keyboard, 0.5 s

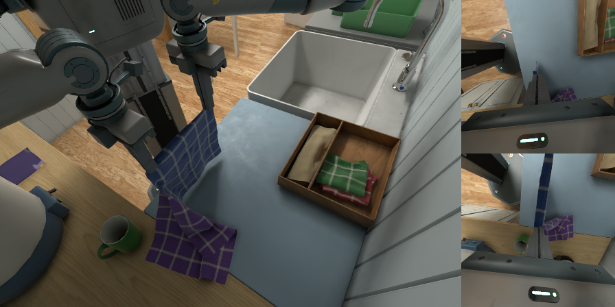R -230 415 284, 0 100 0, 83 0 -55, 2. L -105 413 469, 0 100 0, 83 0 -56, 2. Base. Camera 669, -9 81 59, 99 11 0

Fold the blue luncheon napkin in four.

L> z3
